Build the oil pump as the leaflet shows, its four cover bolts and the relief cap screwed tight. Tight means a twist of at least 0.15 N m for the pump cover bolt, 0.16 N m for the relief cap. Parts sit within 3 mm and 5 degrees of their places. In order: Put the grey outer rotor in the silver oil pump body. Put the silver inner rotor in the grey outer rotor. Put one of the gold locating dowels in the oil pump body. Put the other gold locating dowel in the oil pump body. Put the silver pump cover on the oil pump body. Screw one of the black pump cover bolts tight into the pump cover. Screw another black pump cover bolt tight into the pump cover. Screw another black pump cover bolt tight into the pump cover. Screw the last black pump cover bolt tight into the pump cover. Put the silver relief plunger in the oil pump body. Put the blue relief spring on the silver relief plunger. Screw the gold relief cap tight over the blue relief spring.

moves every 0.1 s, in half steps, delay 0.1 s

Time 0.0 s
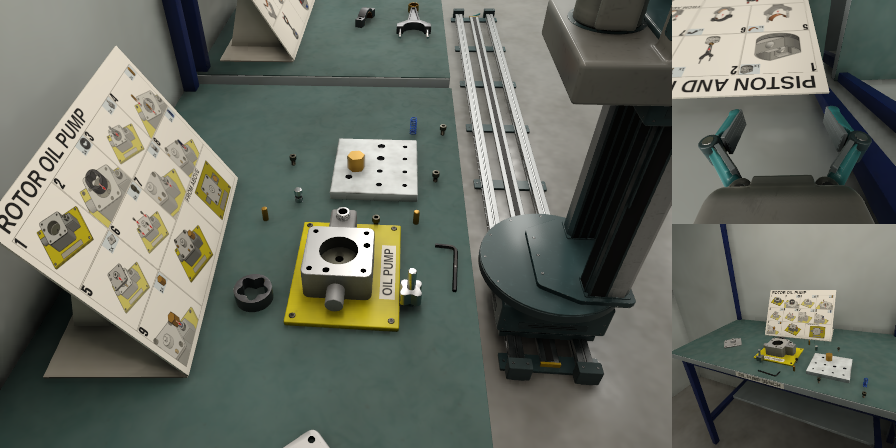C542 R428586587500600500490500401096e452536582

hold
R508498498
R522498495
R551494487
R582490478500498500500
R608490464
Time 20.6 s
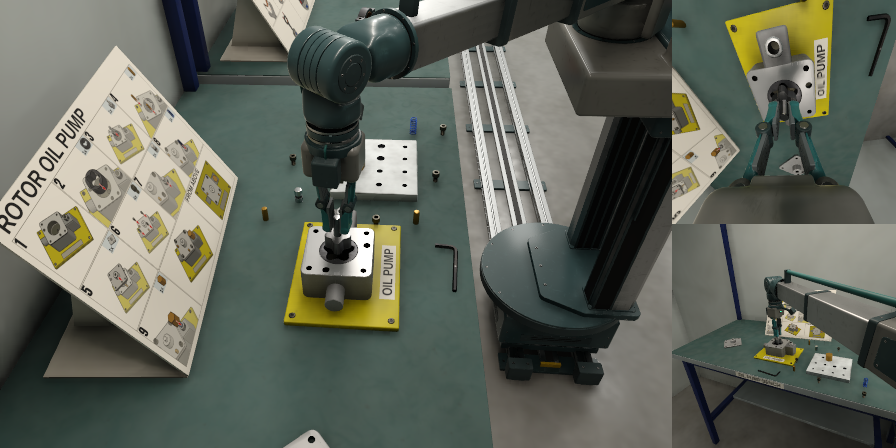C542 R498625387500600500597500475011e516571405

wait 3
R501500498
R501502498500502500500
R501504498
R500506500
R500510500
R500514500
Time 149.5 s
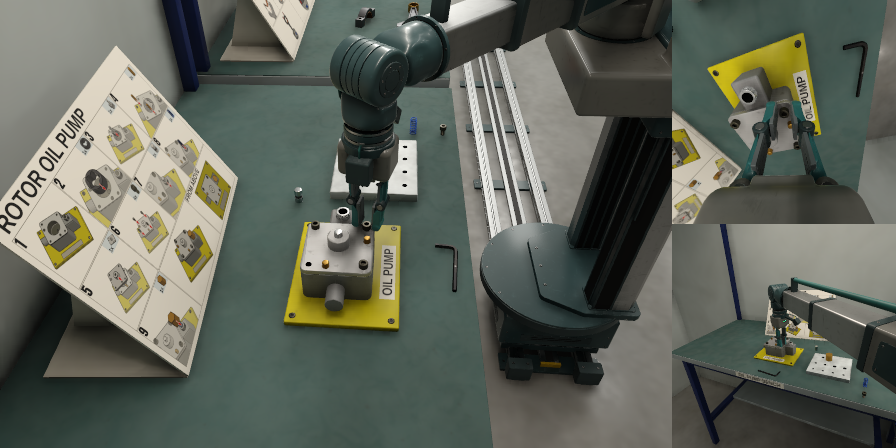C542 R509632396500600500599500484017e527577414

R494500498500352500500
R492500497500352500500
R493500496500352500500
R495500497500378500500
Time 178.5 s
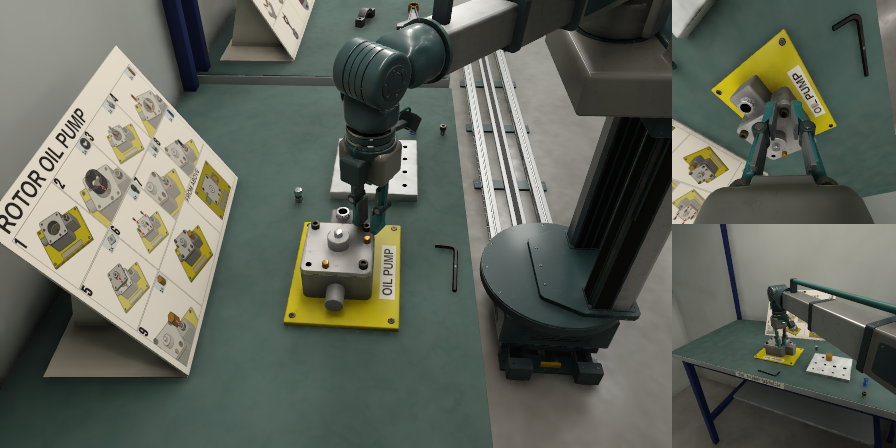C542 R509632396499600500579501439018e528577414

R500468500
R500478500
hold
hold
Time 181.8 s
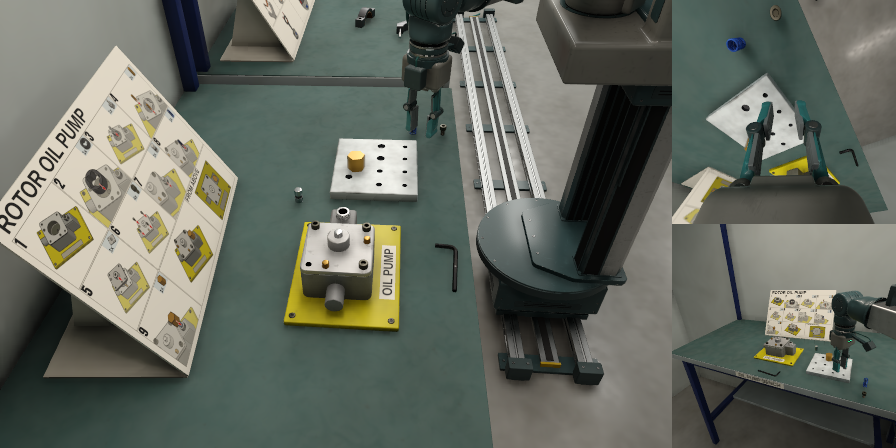C542 R539636466500600499579500439028e560581485

R564530590
R547530568
R528528541
R513520517
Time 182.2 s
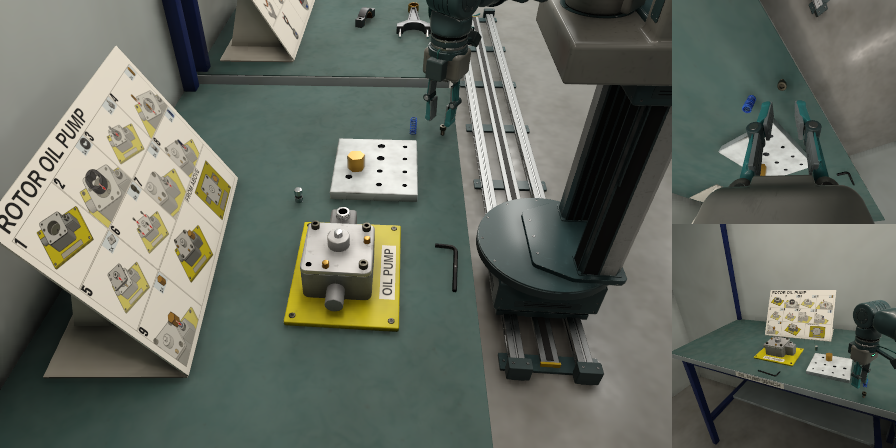C542 R549641480500600500579500439028e569585497

hold
hold
hold
hold
hold
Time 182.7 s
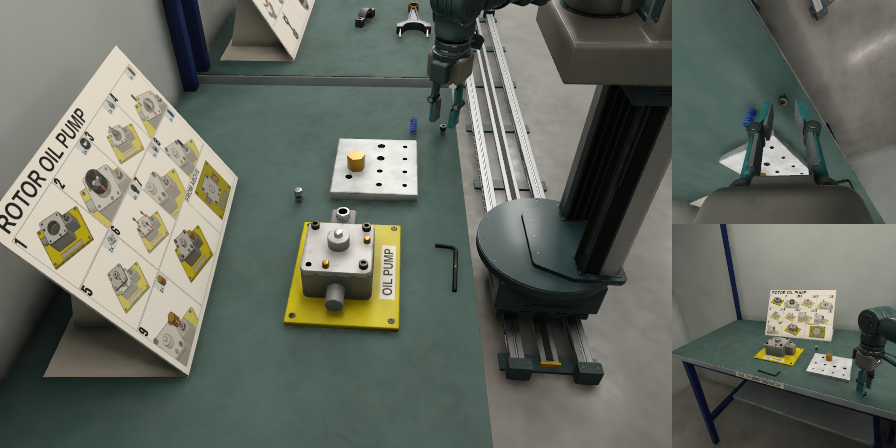C542 R550643481500600500580500439028e569586497

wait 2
R499502502500516500500
R496506502498530499500
R494514501498538499500
R496520500500534500500
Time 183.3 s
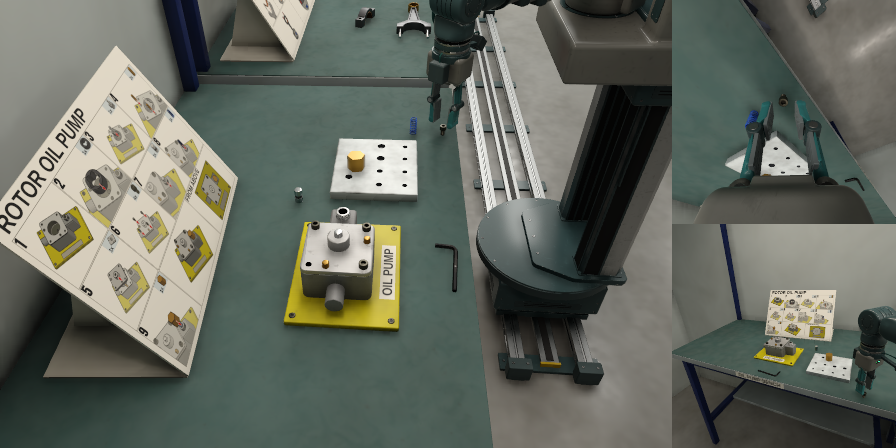C542 R550643481500600500571500430028e569587498

R497520501500522500500
R500514500
R500508500500504500500
hold
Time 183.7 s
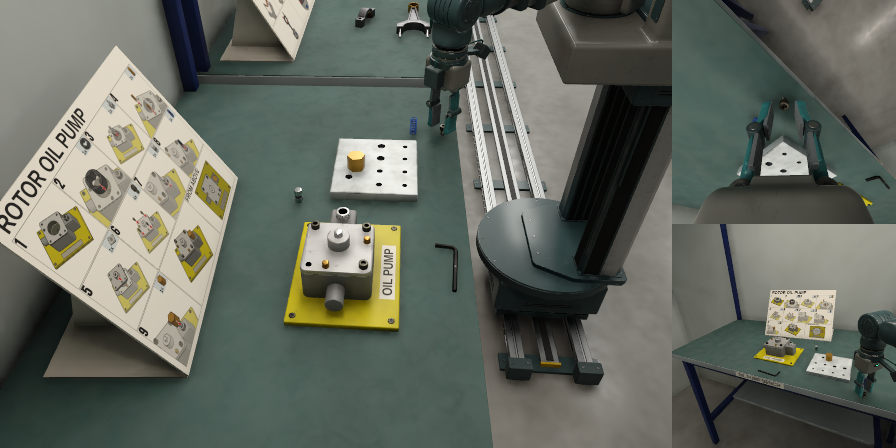C542 R550646481500600500564500423028e569589498

hold
hold
R500500500500500500472
hold
hold
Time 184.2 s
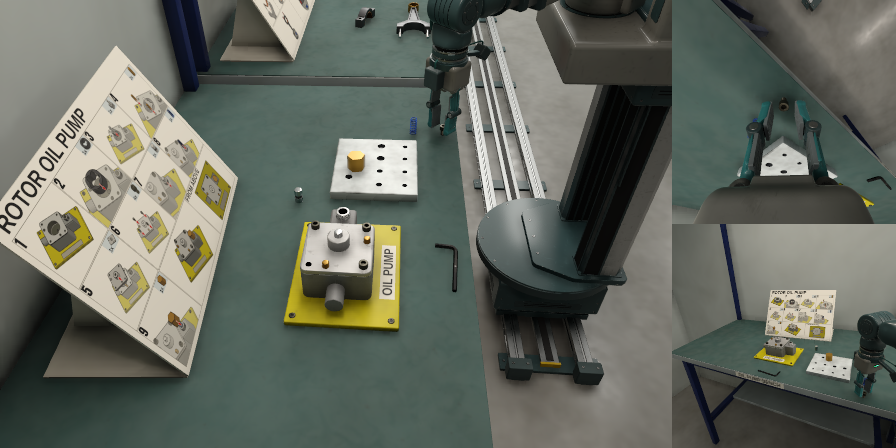C542 R550646481500600500564500423026e569589497

hold
hold
hold
hold
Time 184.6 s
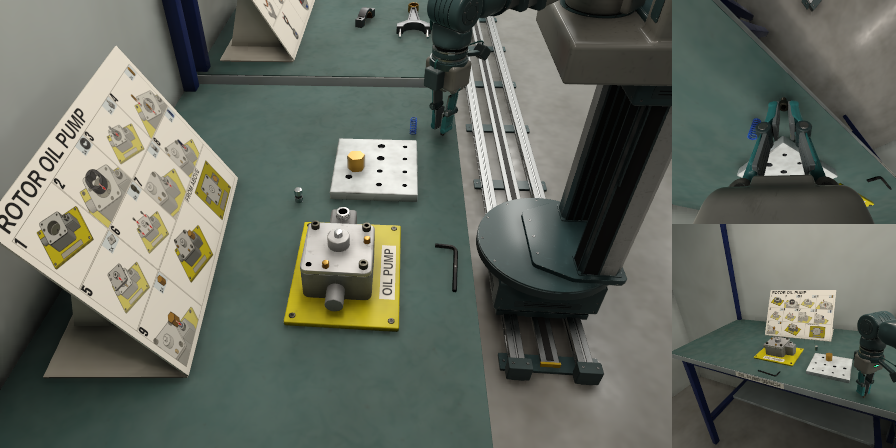C542 R550646481500600500564500423011e569589497

hold
R497486498
R491474487
R475460461500498500500
R458456431500496500500
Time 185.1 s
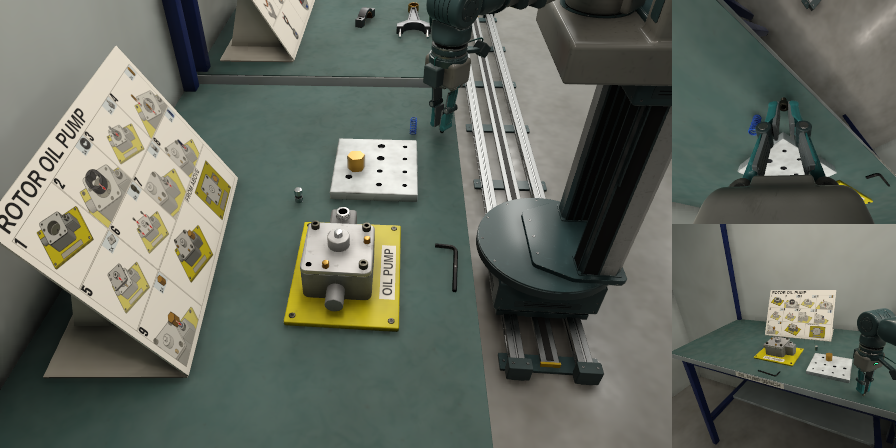C542 R548643480500600500564500423011e567587496

R440460403500494500500
R432464386500494500500
R428468381500494500500
R429470380500494500500
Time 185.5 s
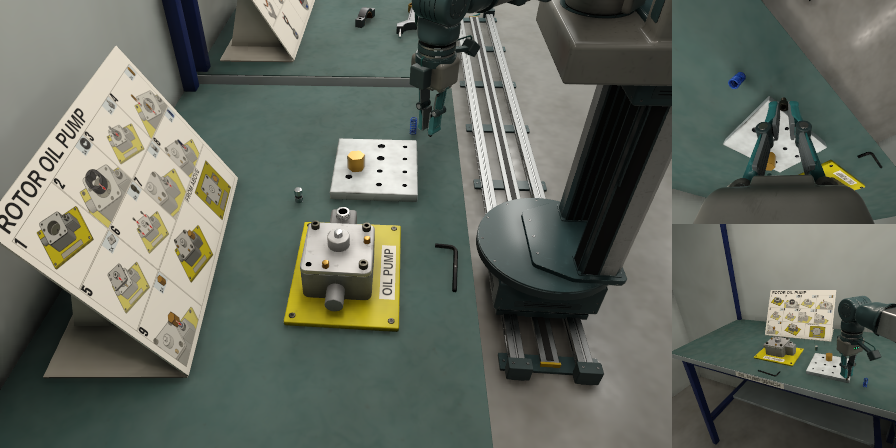C542 R538636463500600500567500425011e556581479

R429472380
R427472379498496499500
R426470380498494499500
R426470380
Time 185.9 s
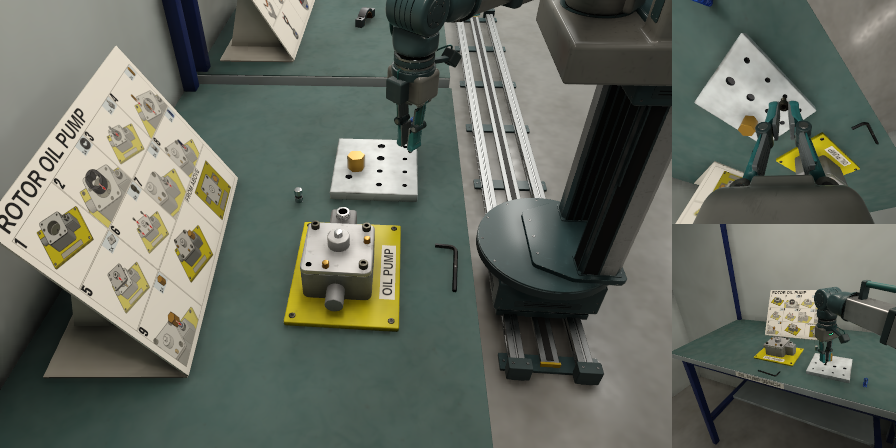C542 R526632443501600500569500427011e544577460

R428470381500494500500
R429472380499494502500
R427472379499494502500
R427472379499494502500
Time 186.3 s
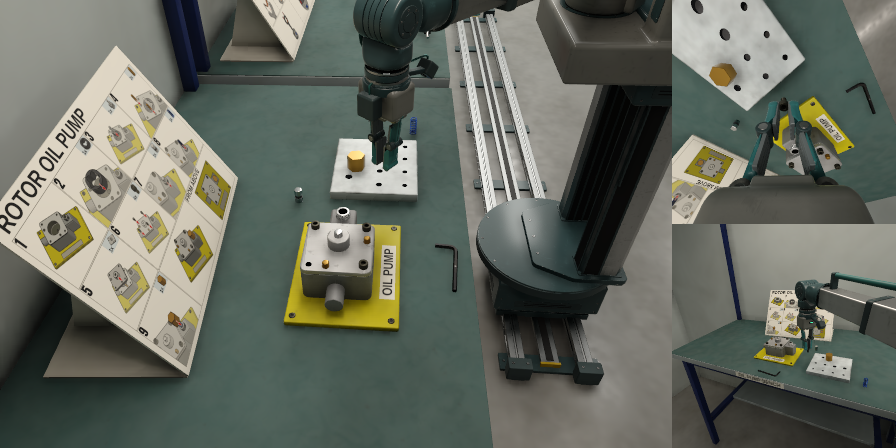C542 R514627423500600500571500430011e531573441

R426470380500494500500
R426470380
R426470380500496500500
R429472380500494500500
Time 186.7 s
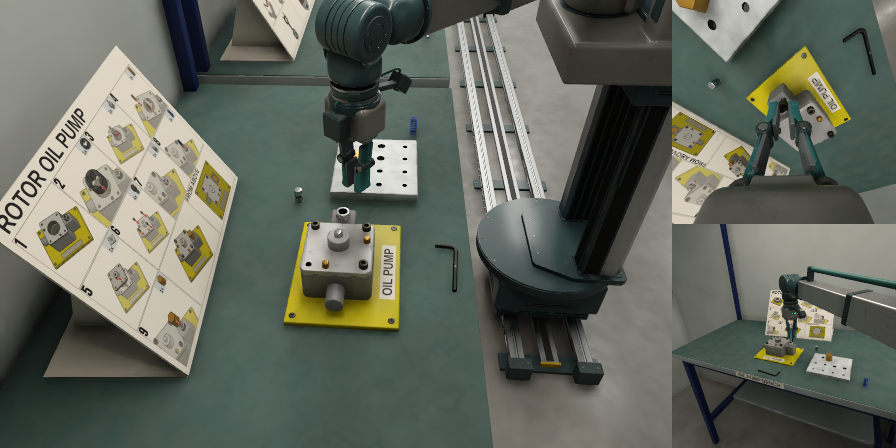C542 R502622403501600501573500432011e519568421

R429478380
R430488383499494502500
R437514397
R450540419497496501500
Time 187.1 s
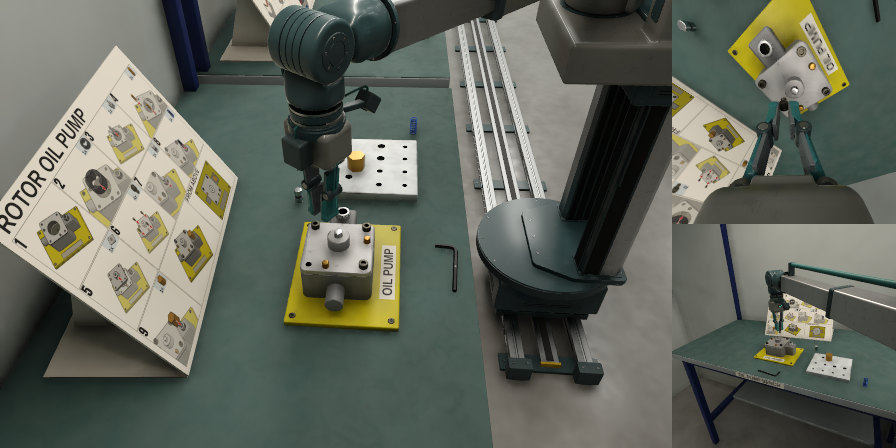C542 R491620383500600501575500434011e507566402

R468554449
R484550473
R496532491
hold
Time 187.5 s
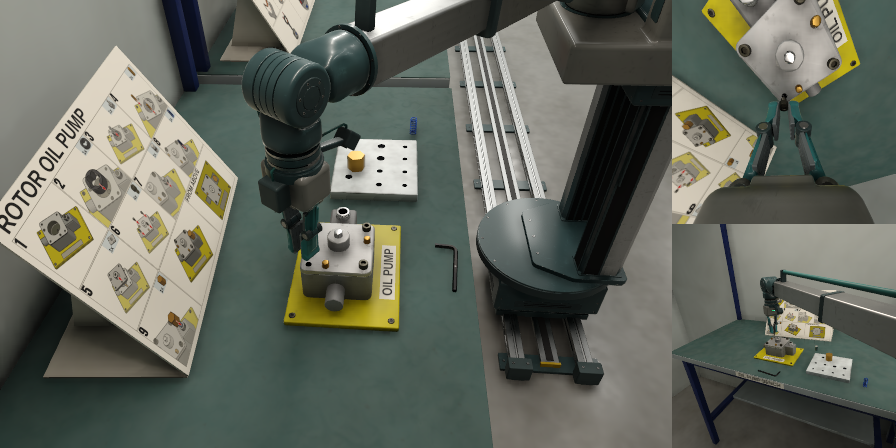C542 R487628377500600500576500435011e503573396

R500504500
hold
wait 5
R500500500501500498500
R500504500499500497500
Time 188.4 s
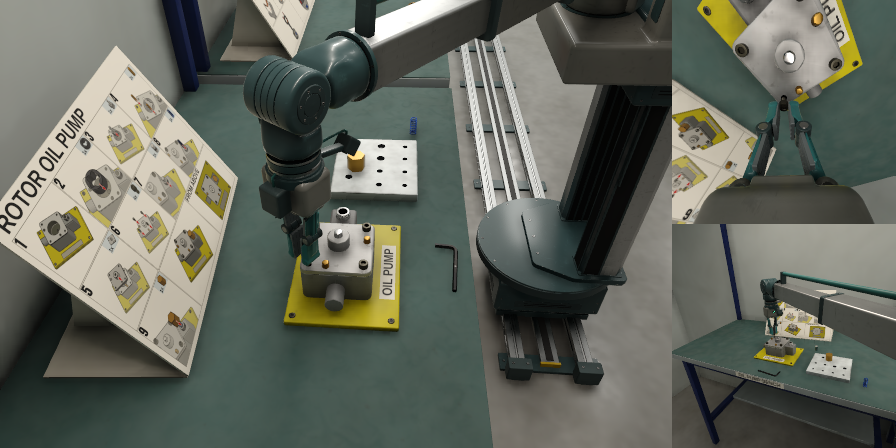C542 R487628377500600500576500435011e503573396

R500508500
R499514502
R499518502
R500520500
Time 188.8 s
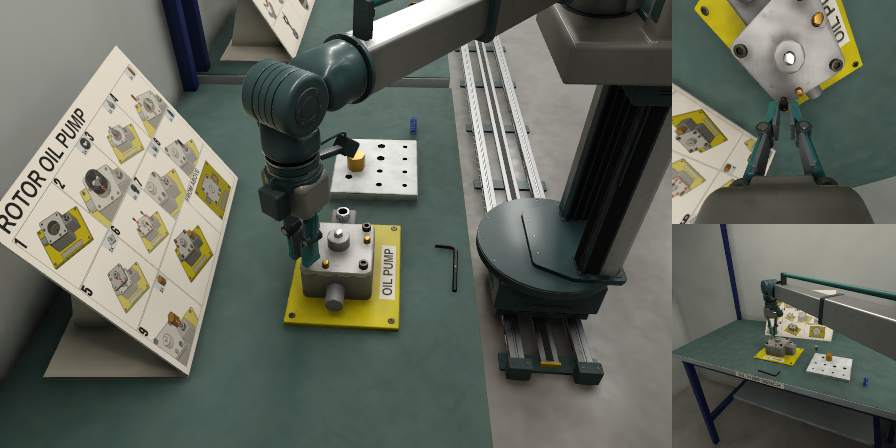C542 R487630377501600499576498435011e502575396

hold
R500508500
hold
hold
R499504502502546501500
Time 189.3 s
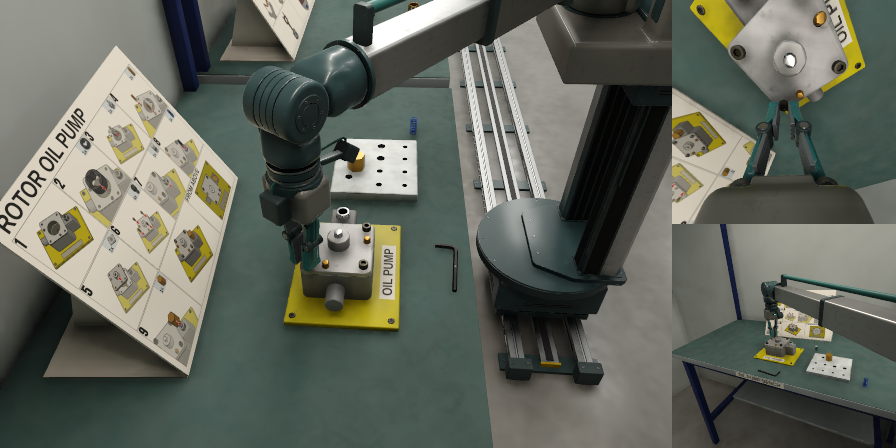C542 R487631377502600499576498435011e502576396

R497504505503594499500
R497504505503632499500
R497504508503644499500
R499504509503646499500
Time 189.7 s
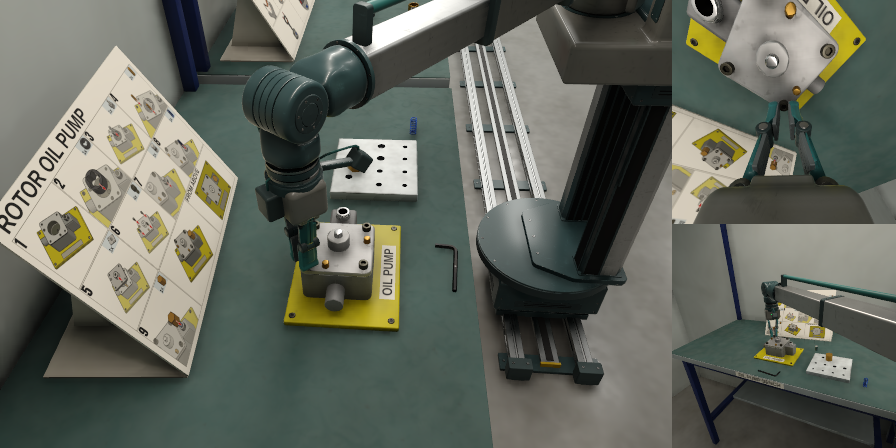C542 R486631377501600500536499407011e502576396

R500504507503648499500
R502504508503648499500
R503504507503648499500
R505504508503648499500
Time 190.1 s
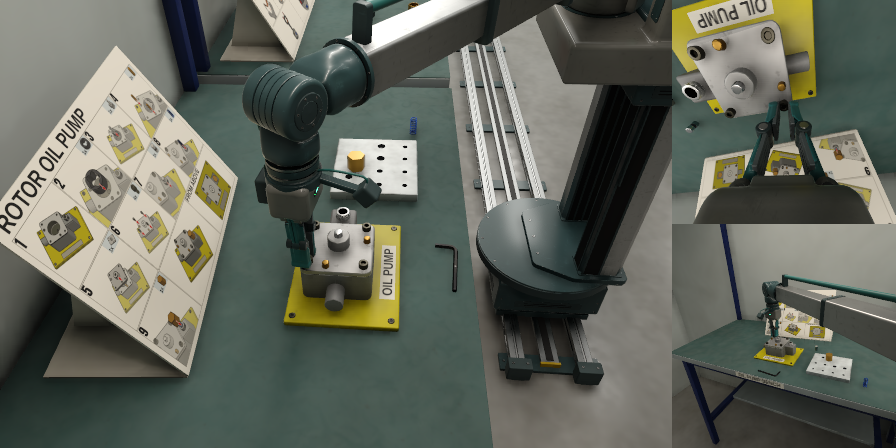C542 R486631378501600499455500411011e502576398

R506504506501642498500
R504504505501602498500
R503504502501558498510
R501504503501522498506
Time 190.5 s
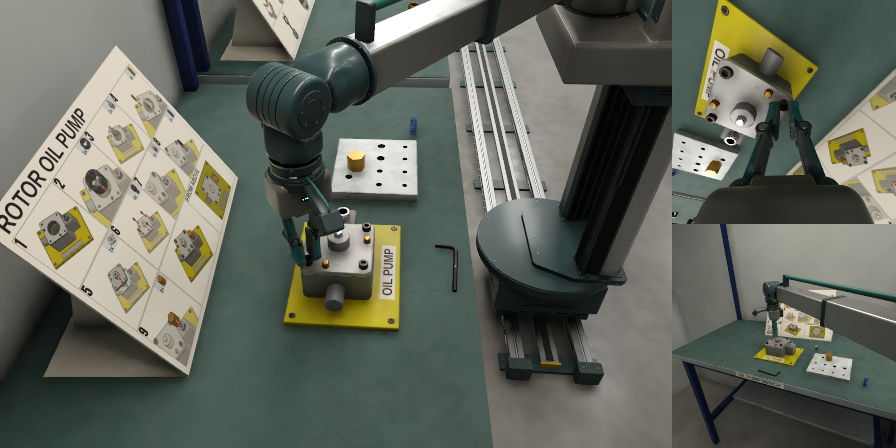C542 R487632379501600499408501462011e503576398

hold
hold
R500502500500492500500
R499498497500452500500
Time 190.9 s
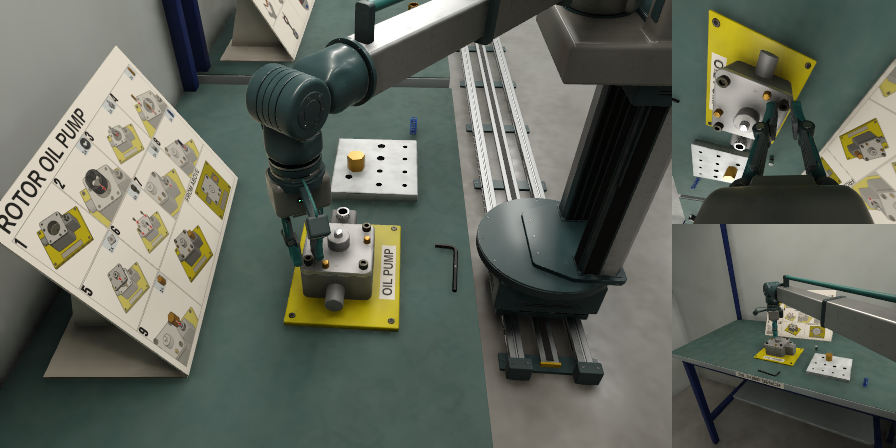C542 R487632379502600499406501467017e503577399

R498496496499408502500
R494496494499374502500
R494498494499358502500
R494500494497354501500
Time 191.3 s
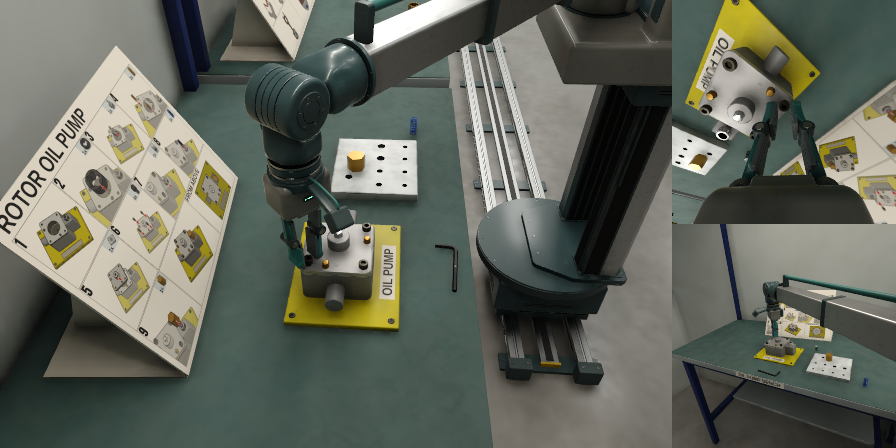C542 R487632379501600499433500426017e502576398

R497500493497352501500
R500500493497354501500
R502500494499354502500
R503500492499354502500
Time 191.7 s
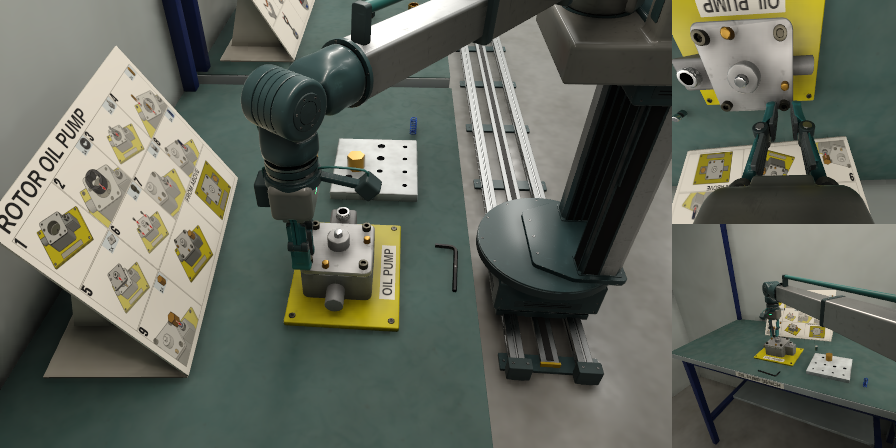C542 R486632378502600499510499401017e502576397

R503500495499360502500
R502500497500398500500
R501500498500444500483
hold
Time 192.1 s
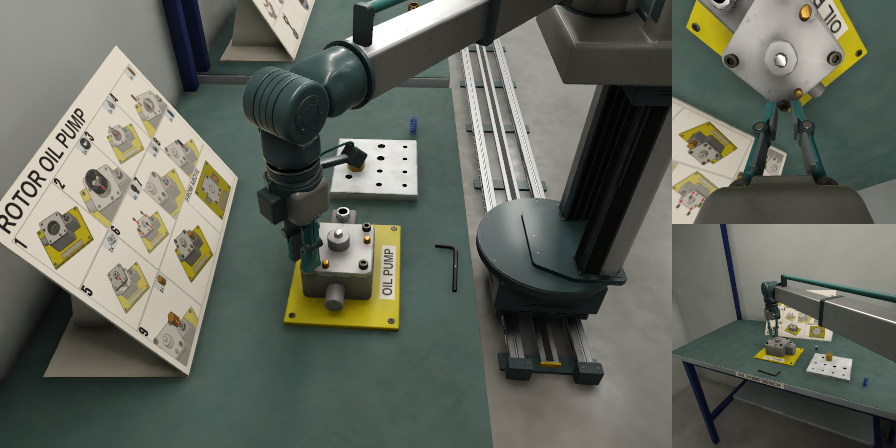C542 R487632377501600500573499432017e502576396

hold
hold
hold
R500500500
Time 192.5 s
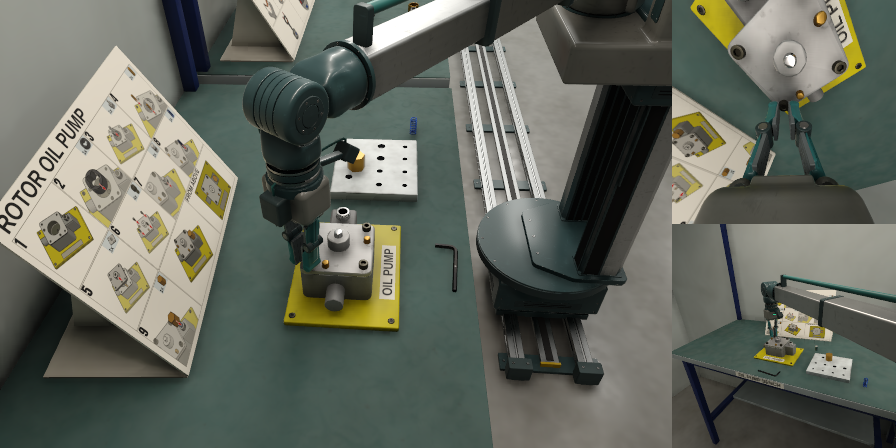C542 R487632377501600500576499435011e502576396

R500500500500508500500
R499500502500546500500
R497500505500592500500
R496500507501626498500
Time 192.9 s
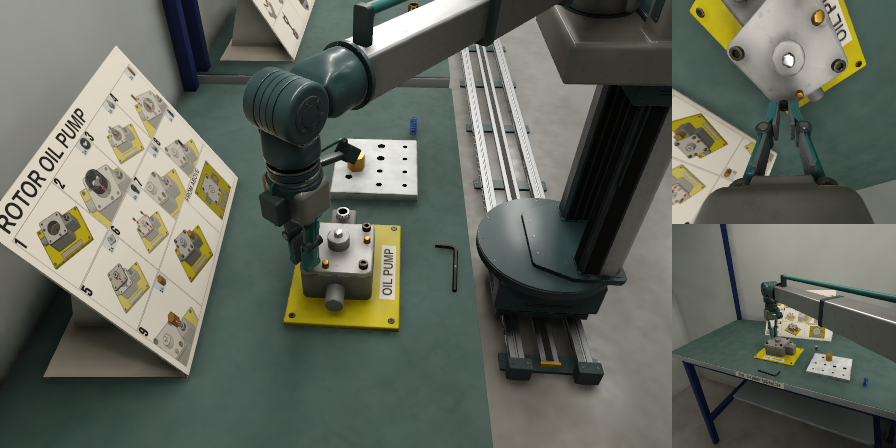C542 R487632377501600500567499426011e502576396

R497500508503642499500
R499500509503646499500
R500500507503648499500
R502500508503646499500
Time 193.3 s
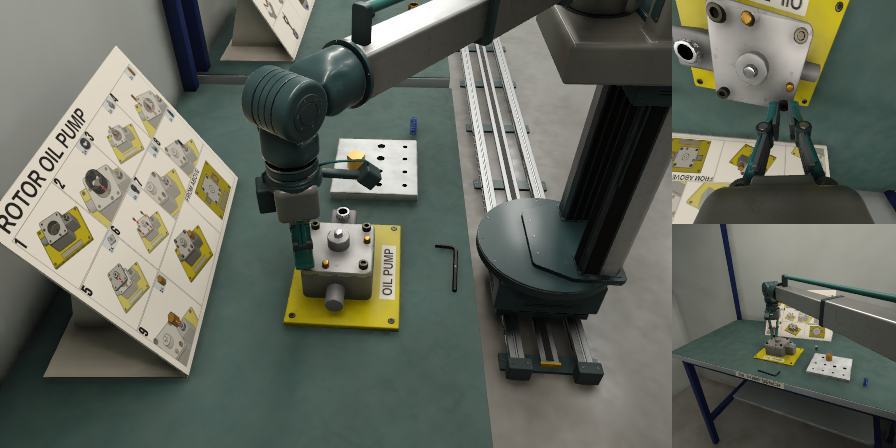C542 R486632378501600499494499400011e502576397

R503500507503646499500
R505500508503646499500
R506500506501640498500
R505500503501602498500
